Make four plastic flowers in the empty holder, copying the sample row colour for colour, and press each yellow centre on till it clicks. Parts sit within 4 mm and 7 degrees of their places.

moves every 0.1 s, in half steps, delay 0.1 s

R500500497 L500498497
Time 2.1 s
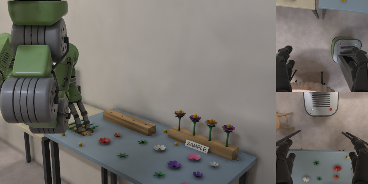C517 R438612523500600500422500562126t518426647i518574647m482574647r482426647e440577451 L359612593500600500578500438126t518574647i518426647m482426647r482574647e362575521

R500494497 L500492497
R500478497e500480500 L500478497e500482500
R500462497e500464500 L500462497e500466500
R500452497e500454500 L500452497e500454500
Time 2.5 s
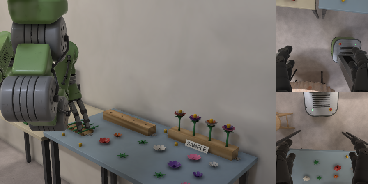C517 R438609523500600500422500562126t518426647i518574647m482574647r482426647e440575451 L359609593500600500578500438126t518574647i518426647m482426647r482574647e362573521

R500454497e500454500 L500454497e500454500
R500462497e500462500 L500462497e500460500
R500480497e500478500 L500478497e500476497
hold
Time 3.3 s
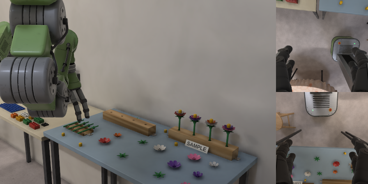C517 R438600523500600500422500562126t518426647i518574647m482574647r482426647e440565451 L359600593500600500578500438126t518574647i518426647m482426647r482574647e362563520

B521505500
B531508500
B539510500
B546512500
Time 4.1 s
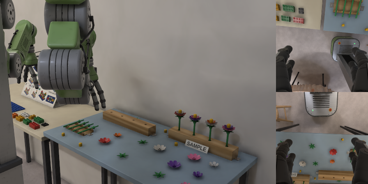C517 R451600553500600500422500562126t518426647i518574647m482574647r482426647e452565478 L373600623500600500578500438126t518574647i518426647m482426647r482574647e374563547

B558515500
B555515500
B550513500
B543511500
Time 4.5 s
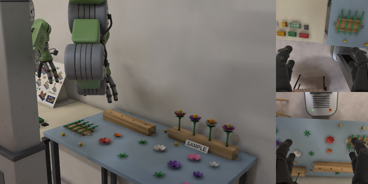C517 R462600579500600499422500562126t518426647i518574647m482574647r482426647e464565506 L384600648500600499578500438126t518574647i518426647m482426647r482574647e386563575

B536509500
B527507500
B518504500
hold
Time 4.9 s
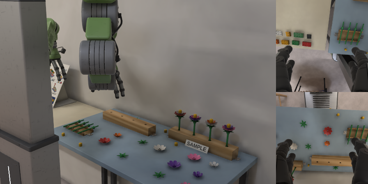C517 R467600589500600499422500562126t518426647i518574647m482574647r482426647e469565516 L388600659500600499578500438126t518574647i518426647m482426647r482574647e391563585

hold
hold
hold
L501500501
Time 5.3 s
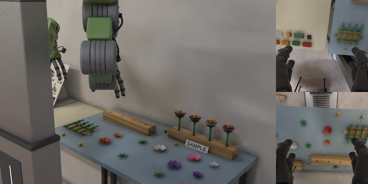C517 R467600589500600500422500562126t518426647i518574647m482574647r482426647e470565517 L388600659500600500578500438126t518574647i518426647m482426647r482574647e392563587

hold
hold
hold
hold
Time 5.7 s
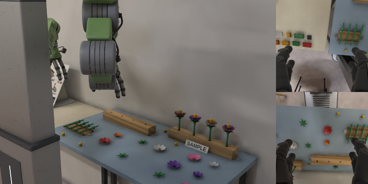C517 R467600590500600500422500562126t518426647i518574647m482574647r482426647e470565518 L389600660500600500578500438126t518574647i518426647m482426647r482574647e392563587

hold
R526500508500502500500t500502500i500498500m500498500r500502500 L501486496503514497500t500498500i500502500m500502500r500498500
R556502522500504500500t500508500i500492500m500492500r500508500 L503478497505530494500t500492500i500508500m500508500r500492500e500496497
R583504531500508500500t500512500i500488500m500488500r500512500 L508478500507538493500t500488500i500512500m500512500r500488500e500500497
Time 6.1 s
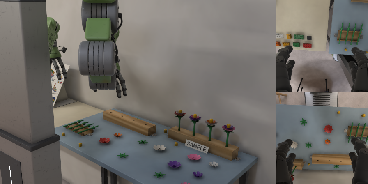C517 R471600591500600500422500563126t518427647i518572647m482572647r482428647e470565519 L389598659501600501574500433126t518573647i518427647m482427647r482573647e392562587

R597506531500508500500t500511500i500489500m500489500r500511500e508498521 L516486501507538493500t500489500i500511500m500511500r500489500e500506497
R605506525501508499500t500508499i500489499m500489499r500510499 L520498499505536494500t500492500i500511500m500511500r500489500e500510497
R608504514501510499500t500506500i500489500m500489500r500511500 L520510499504536493500t500494500i500511500m500511500r500489500
R609504498501510499500t500505500i500489500m500489500r500511500 L518516498505536491500t500495500i500511500m500511500r500489500
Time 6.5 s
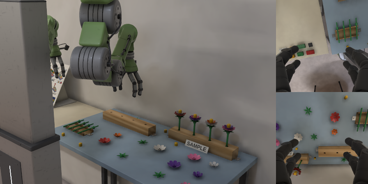C517 R491602597499600499426500567101t518441647i518557647m482557647r482442647e473564526 L392597660507600504553500415102t518559647i518442647m482442647r482558647e392563586

R606504484501508499500t500506500i500488500m500488500r500512500 L517518497505536491500t500495500i500511500m500511500r500489500
R602506467501508499500t500507500i500489500m500489500r500511500 L517518497503536491500t500493500i500511500m500511500r500489500
R599506453500510497500t500508500i500489500m500489500r500511500 L517518497503536491500t500492500i500511500m500511500r500489500
R594506443500510497500t500508500i500488500m500488500r500512500 L517518497503538491500t500491500i500512500m500512500r500488500
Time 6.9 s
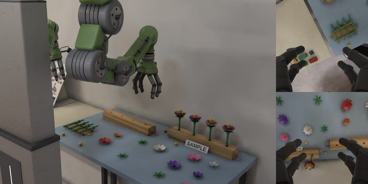C517 R515603592499600500431499573077t518450647i518543647m482543647r482457647e479564528 L397601660515599504526500403078t518550647i518457647m482457647r482543647e392567586

R590506436500508497500t500509500i500488500m500488500r500512500 L517520497503538491500t500491500i500512500m500512500r500488500
R587506431500508497500t500509500i500494500m500494500r500510500 L515520495501536490500t500491500i500512500m500512500r500488500
R581506425499508499500t500509500i500495500m500495500r500505500 L515520495501536490500t500492500i500512500m500512500r500488500
R577506421499510499500t500512500i500496500m500496500r500503500 L514518497501536490500t500490500i500513500m500513500r500487500
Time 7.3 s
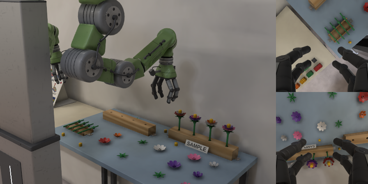C517 R534604578500600500436500577056t518461647i518533647m482533647r482469647e483564525 L400606659522598500499500400053t518540647i518470647m482470647r482530647e391568586

R572506417499510499500t500504500i500492499m500492499r500507499 L514520497498536490500t500488500i500512500m500512500r500488500
R565506413499508499500t500516496i500474492m500474492r500525492 L514520494498536490500t500488500i500506500m500506500r500494500
R561506409499508499500t500503500i500500499m500500499r500500499 L514520494498536490500t500487500i500504500m500504500r500496500
R558504406500508497500i500506501m500506501r500494501 L513522493498536490500t500496499i500507498m500507498r500493498
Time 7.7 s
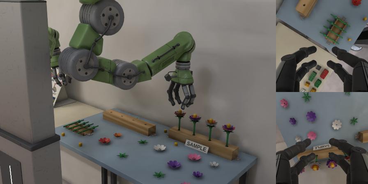C517 R547606563499600500440500580029t518473645i518518644m482518644r482482644e485564523 L403610659527596493476500403031t518527647i518480647m482480647r482520647e391568588

R554504405500510497500t500496502 L514520494497538492500t500485494i500524490m500524490r500476490
R551506402499510499500 L514520494497538492500t500496500i500500499m500500499r500500499
R548506402499508499500 L513522493497536492500t500490497i500510496m500510496r500490496e502486518
R544506404499508499500 L511522494496536493500t500503503i500488505m500489504r500511504e501486520
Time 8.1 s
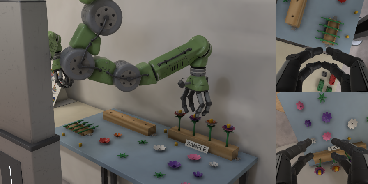C517 R559607541500600501446499584043t518470647i518529646m482529646r482471646e489564518 L407615657530593481448500415009t518516645i518491643m482490644r482510644e391565592

R540504405499508499500 L511520494496536493500
R529504426500506500500 L511522491494536492500t500504502
R520500450499504499500 L510522490493536493500i500495501
R506500476 L511522491494536495500
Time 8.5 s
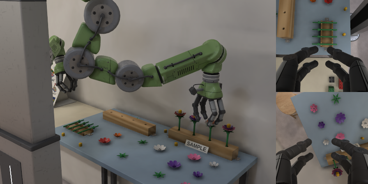C517 R566608526500600501450499586043t518470647i518529646m482529646r482471646e492564515 L409619656529591471430500429019t518518647i518483647m482483646r482517646e392563596

L510522493494536495500
L508522491494536495500
L510522490493538496500
L511522488493538496500
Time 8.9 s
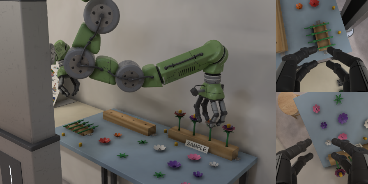C517 R566608525500600500450500587043t518470647i518529646m482529646r482471646e492564515 L411624654523588459413500450020t518518646i518482647m482483646r482517646e393561602

R500500497 L511522488493536496500
L508522488491536497500
L508522488491536497500
L508520488491536497500
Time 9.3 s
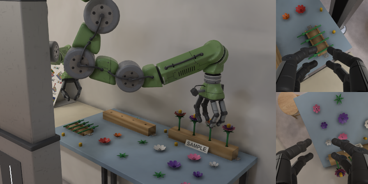C517 R567608524500600500450500587043t518470647i518529646m482529646r482471646e492564515 L413629651513585449403500475020t518518646i518482647m482483646r482517646e396559608

L507522487491536497500e519502521
L507522487492536500500e520510519
L508522486492536500500
L508520486492536500500
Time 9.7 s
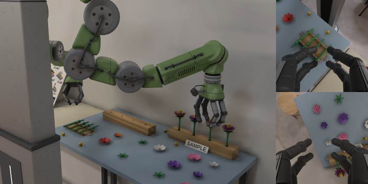C517 R567608524501600500450500587043t518470647i518529646m482529646r482471646e492564515 L415634649499581442400500501020t518518646i518482647m482483646r482517646e400560613

L507522484492538500500
L507522484493538502500
L507522484492536503500
L507522487492536503500
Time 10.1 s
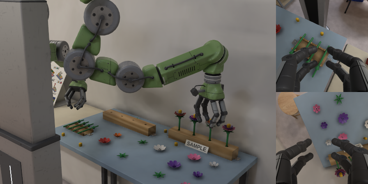C517 R567608524500600500450500587043t518470647i518529646m482529646r482471646e492564515 L416638646482577439404500528020t518518646i518482647m482483646r482517646e405560616

L505524489492536503500
L504526490493536504500
L503526491493536504500
L501524496493536504500
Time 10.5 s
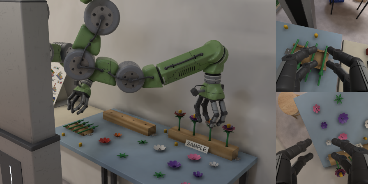C517 R567608524500600500450500587043t518470647i518529646m482529646r482471646e492564515 L417644644464572441415500553020t518518646i518482647m482483646r482517646e411562617

L503522497494532503500
L501514499497520503500
Le497534483
hold
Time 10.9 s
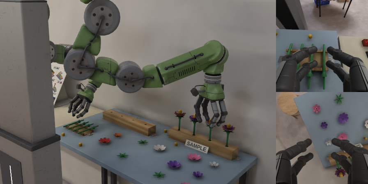C517 R567608524500600500450500587043t518470647i518529646m482529646r482471646e492564515 L417647644451569447426500568020t518518646i518482647m482483646r482517646e416565618

hold
hold
L497500497
R497498500 Le490532482
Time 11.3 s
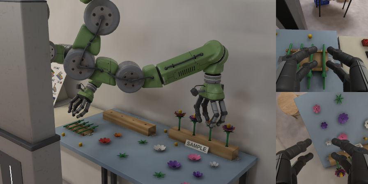C517 R567608524500600500450500587043t518470647i518529646m482529646r482471646e492564515 L417647644451569447426500567020t518518646i518482647m482483646r482517646e416565618

L497498497
R497498497
R497498497
hold
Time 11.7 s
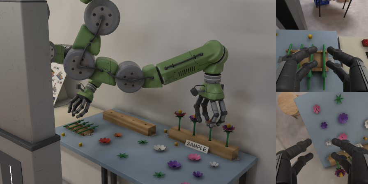C517 R566608524500600500450500587043t518470647i518529646m482529646r482471646e492564514 L417647643451569447426500567020t518518646i518482647m482483646r482517646e416565618

L497502500
L492516500
L489530500
L487536499
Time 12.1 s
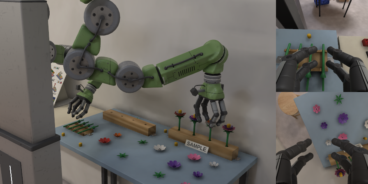C517 R566608524500600500450500587043t518470647i518529646m482529646r482471646e492564514 L416650643451569446426500567020t518518646i518482647m482483646r482517646e416566618

L492534500501500499500
L494530500
L497522500
L499512499
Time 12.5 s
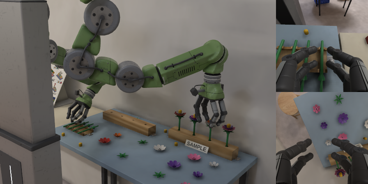C517 R566608524500600500450500587043t518470647i518529646m482529646r482471646e492564514 L414656644452569447426500567020t518518646i518482647m482483646r482517646e416570619

hold
hold
hold
L499500499t500495500i500505500m500504500r500496500
L499502499
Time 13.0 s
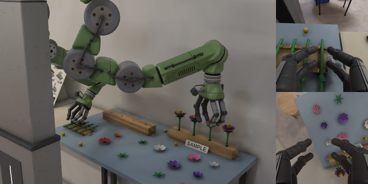C517 R566608524500600500450500587043t518470647i518529646m482529646r482471646e492564514 L414658644452570447426500567020t518518646i518482647m482483646r482517646e416571619

Li500505500m500504500r500496500
Lt500495500i500505500m500504500r500495500
Li500505500m500504500
Lt500496500i500505500m500505500r500495500
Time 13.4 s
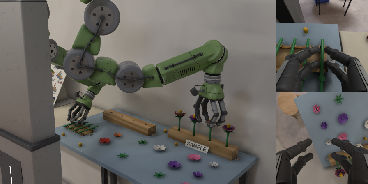C517 R566608524500600500450500587043t518470647i518529646m482529646r482471646e492564514 L415658644452570447426500567006t518511646i518489647m482488646r482512646e416571620

Lt500495500i500505500m500505500r500495500
Li500505500m500499500r500499500e500504497
Lt500496500i500505500m500499500r500501500
L499498499t500498498i500505497m500506497r500494497e498508496
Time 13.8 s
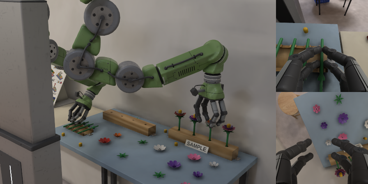C517 R566608524500600500450500587043t518470647i518529646m482529646r482471646e492564514 L414658644452570447426500567000t518507647i518493647m482489647r482510647e416572619

L499496499t500495497i500509495m500512495r500489495e498508496
L499492499t500498498i500504497m500507498r500493498e496504493
Re501502501 L499470499504496496500e487496479
L500450500512490490500
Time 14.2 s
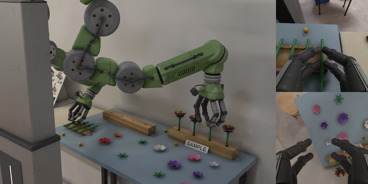C517 R566608524500600500450500587043t518470647i518529646m482529646r482471646e492565514 L415657644452570447426500567000t518507646i518494646m482490646r482510647e415573618

L513442507523482481500
L529448510532476475500
L544458517537472475500
L552470521540470475500
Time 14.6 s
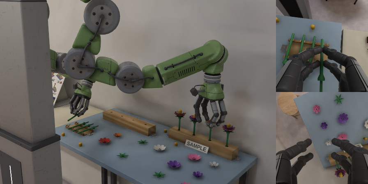C517 R566608524500600500450500587043t518470647i518529646m482529646r482471646e492565514 L419646646470585456417500556000t518507646i518494646m482490647r482510647e408572607

L557476524542470476500
L559478522542470479500
L557478521543470480500
L557478521546470483500
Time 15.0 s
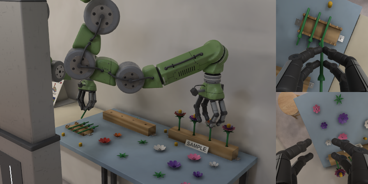C517 R566608524500600500450500587043t518470647i518529646m482529646r482471646e492565515 L432642652491598480407499537000t518507646i518494646m482490647r482510647e404579596

L557478521548470484500
L560480521548470487500
L560480521548470490500
L560480521548470493500
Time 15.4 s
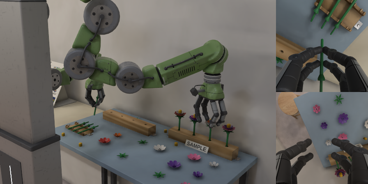C517 R566608524500600500450500587043t518470647i518529646m482529646r482471646e492565515 L447637658502598518401499514000t518507646i518494646m482490647r482510647e401586585

L562482522548472496500
L562482522549472497500
L562486522550470500500
L559492522548472501500
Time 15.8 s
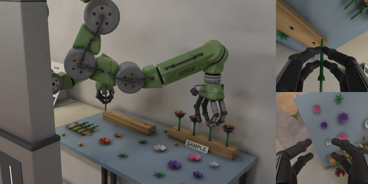C517 R566608524500600500450500587043t518470647i518529646m482529646r482471646e492565515 L458633663497588547400499495000t518507646i518494646m482490647r482510647e402589583

L544510514541476503500
L524526506533480503500
L507522501520488502500
hold
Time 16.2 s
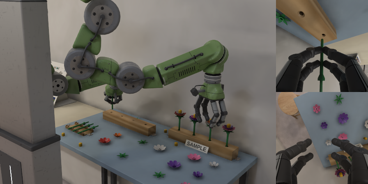C517 R567608524500600500450500587043t518470647i518529646m482529646r482471646e492565515 L466636666485572568402500478000t518507646i518494646m482490647r482510647e410590583

hold
Lt500499500i500503499
hold
hold
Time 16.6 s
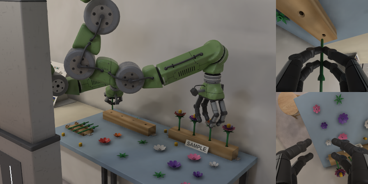C517 R566608524500600500450500587043t518470647i518529646m482529646r482471646e492565515 L466636666485572568402500478000t518507646i518494646m482490647r482510647e409590583

L496504502t500498499
L494508503
L492512503
L492512503
L493514502
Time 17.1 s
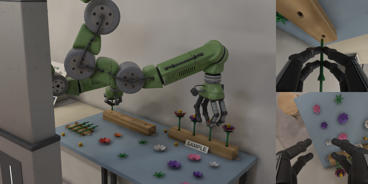C517 R566608524500600500450500587043t518470647i518529646m482529646r482471646e492565515 L465638667485572568402500478000t518507646i518494646m482490647r482510647e409591583

L496518499
L497526500
L500532500
L499534499
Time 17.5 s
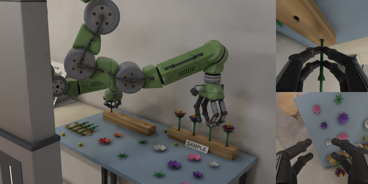C517 R566608524500600500450500587043t518470647i518529646m482529646r482471646e492565515 L465642667485572568402500478000t518507646i518494646m482490647r482510647e409591583

L497532497
L497520500
hold
hold
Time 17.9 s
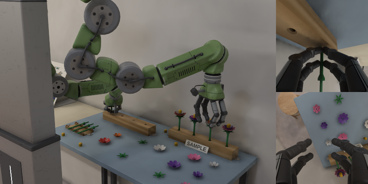C517 R566608524500600500450500587043t518470647i518529646m482529646r482471646e492565515 L465648667485572568402500478000t518507646i518494646m482490647r482510647e409592584

hold
Lt500499499i500502499m500505498r500496498
Lt500504500i500496500m500500499r500501499
Lt500509501i500490501m500494500r500506500
Lt500510501i500489501m500493500r500508500
Lm500493500r500507500
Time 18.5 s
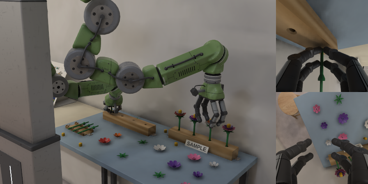C517 R566608524500600500450500587043t518470647i518529646m482529646r482471646e492565515 L465648667485572568402500478004t518511646i518491646m482488646r482511647e409592584

Lm500496500
hold
hold
L500488489499502499500
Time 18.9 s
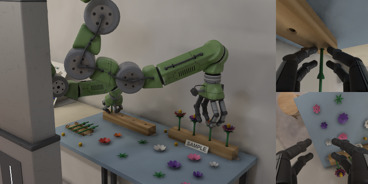C517 R566608524500600500450500587043t518470647i518529646m482529646r482471646e492565515 L465648667485572568402500478019t518518647i518483647m482482647r482518647e409592584

L503472473496504499500
L497460462483508498500
L486462459466518495500
L469470463456526494500
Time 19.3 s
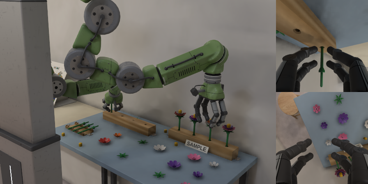C517 R567608524500600500450500587043t518470647i518529646m482529646r482471646e492565515 L465644662488575565402500481020t518518647i518482647m482482647r482518647e407591582

L455484469452530496500
L445494473449530499500
L444498478449530502500
L443500479449530504500
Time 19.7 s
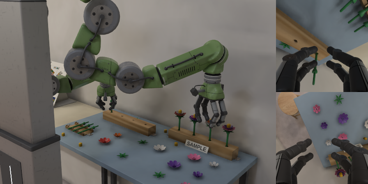C517 R566608524500600500450500587043t518470647i518529646m482529646r482471646e492565515 L458640655500593538400500501020t518518647i518482647m482482647r482518647e400590580

L444504478449530507500
L444502478452530510500
L444502478452530513500
L444502478452530516500
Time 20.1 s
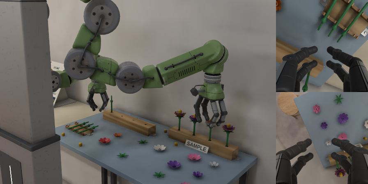C517 R566608524500600500450500587043t518470647i518529646m482529646r482471646e492565515 L446641649501600503403500523020t518518647i518482647m482482647r482518647e401586585

L445504476452530518500
L445504476453530521500
L447504475454530523500
L448506476457530525500
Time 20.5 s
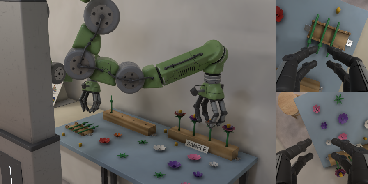C517 R566608524500600500450500587043t518470647i518529646m482529646r482471646e492565515 L435642643486595472410500544020t518518647i518482647m482482647r482518647e405579594

L450514475458530530500
L460522479463528528500
L474532487468524525500e549478562
L487528493479518519500
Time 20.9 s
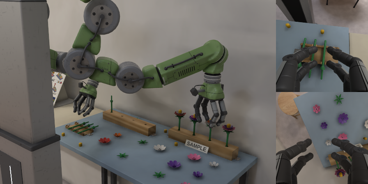C517 R566608524500600500450500587043t518470647i518529646m482529646r482471646e492565515 L425644638462578451421500562020t518518647i518482647m482482647r482518647e412570606

hold
L497502497499502501500
hold
hold
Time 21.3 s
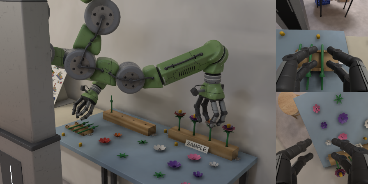C517 R566608525500600500450500587043t518470647i518529646m482529646r482471646e492565514 L423648637451569447426500568020t518518647i518482647m482482647r482518647e417569612

L494516497
L493532499
L494538497
L496532499
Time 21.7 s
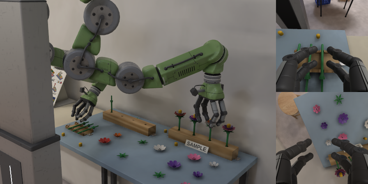C517 R566608524500600500450500587043t518470647i518529646m482529646r482471646e492565515 L422651637451569447426500568020t518518647i518482647m482482647r482518647e417571612

L497528497
L497522497
hold
hold
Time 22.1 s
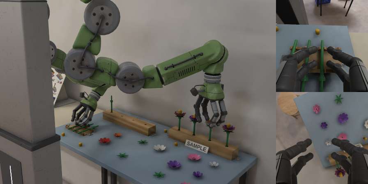C517 R566608524500600500450500587043t518470647i518529646m482529646r482471646e492565515 L422657637451569447426500568020t518518647i518482647m482482647r482518647e417575613

hold
hold
Lt500494500i500506500m500505500r500495500
hold
